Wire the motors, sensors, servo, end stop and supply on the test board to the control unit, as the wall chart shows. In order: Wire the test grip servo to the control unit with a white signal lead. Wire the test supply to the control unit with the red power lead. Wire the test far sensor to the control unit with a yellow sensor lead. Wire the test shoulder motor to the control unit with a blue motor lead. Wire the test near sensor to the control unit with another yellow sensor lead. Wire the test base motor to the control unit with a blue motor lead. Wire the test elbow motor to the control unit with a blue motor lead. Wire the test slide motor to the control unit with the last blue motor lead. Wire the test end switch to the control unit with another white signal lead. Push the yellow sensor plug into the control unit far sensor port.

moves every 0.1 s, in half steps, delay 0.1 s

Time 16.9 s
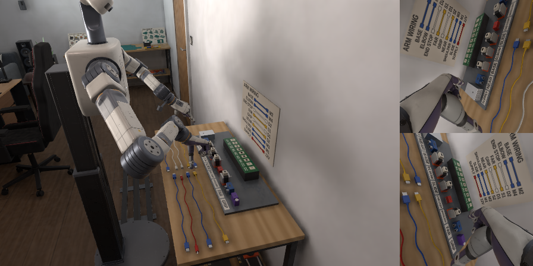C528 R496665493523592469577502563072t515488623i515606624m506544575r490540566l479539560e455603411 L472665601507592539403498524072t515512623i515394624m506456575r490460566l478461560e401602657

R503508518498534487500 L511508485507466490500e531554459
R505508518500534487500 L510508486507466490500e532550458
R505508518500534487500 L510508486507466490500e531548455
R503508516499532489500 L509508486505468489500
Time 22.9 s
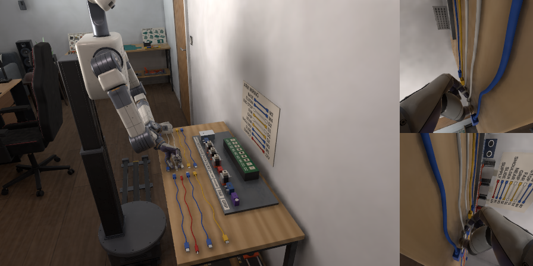C528 R460707544519557420597499523008t514530624i515562625m506544575r490540566l478539559e432640503 L436707643479557580403500475009t514470625i515437625m506456575r490460566l478461559e393639665

Ri500502501
Ri500503501
R503504499 L500502500
L500504500t502499499
hold
Ri500504500
hold
Li500499500
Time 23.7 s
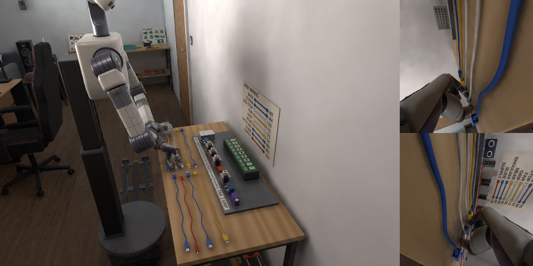C528 R460707544519557420597500523008t515530624i515562625m506543574r490540566l478539559e432641503 L436707643479557580403500475008t514470624i515437625m506456575r490460566l478461559e393639665

R503504499i499504501
Rt501504499i500500501m500500499 Li500499501
Rt502508498i501495499m500500497r500500498l501500498 Lt501497500i500503500m500500499
Rt502514496i502489496r500500497 Lt501492498i501509497m500500497r500500498l501500498
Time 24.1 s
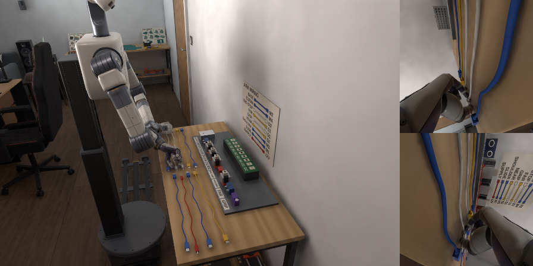C528 R460707544519557420597500523007t514531624i515562625m506544574r490540566l478539559e432641503 L436707643479557580403500475008t514470624i515437625m506456575r490460566l478461559e393639665

Rt502515496i503486495m500500497r500500497l501500497 Lt502485496i503516495r500500497
Rt501512496m500500497r500500497 Lt502485495i503517494m500500497r500500497l501500497
Ri502487496m500500497r500500497l501500498 Lt501489496m500500497r500500497
Rm500500497r500500497l500500498 L498504499m500500497r500500497l501500498
